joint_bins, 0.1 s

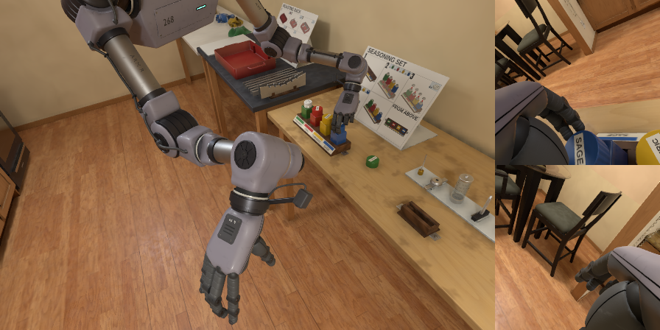R joints 31 5 74 -35 -96 85, 576 -420 323, 13 -4 -99, -2 -100 3, 96, tips 15 -12 123, 26 105 124, 5 106 125, -16 106 122, -40 102 103. L joints 6 28 76 65 -86 -95, 384 383 108, 0 2 -100, -9 100 2, 53, tips 15 -13 124, 24 -81 125, 5 -80 126, -11 -41 62, -27 -38 57. Torso joints 779. Base. Camera 778 -589 809, -53 55 -64, 79 60 -13

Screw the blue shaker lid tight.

128 128 128 128 128 128 255 128 128 128 128 128 128 128 128 128 128 128 128 128 128 128 112 130 144 120 159 172 136 128 128 128 128 128 128 128 128 128 128 128 128 128 128 128 128 128 128 128
